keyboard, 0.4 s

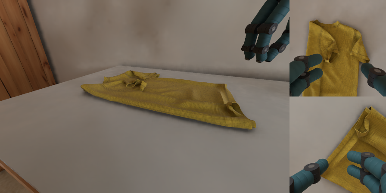R 250 25 259, -9 99 5, -95 -7 -29, 26, tips 0 -22 146, 12 21 146, -12 21 146. L -18 -121 381, -26 96 12, 37 -1 93, 56, tips 0 43 146, 12 -30 147, -12 -30 147. Base. Head 24 26. Camera 947, 0 44 90, 100 0 0

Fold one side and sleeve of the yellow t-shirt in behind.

R> a13 f7 s10 k2 e8 l2 x1 L> a11 f41 s8 k1 q1 l3 x16 thumb 0 -5 -1 index 0 2 -1 middle 0 3 -1
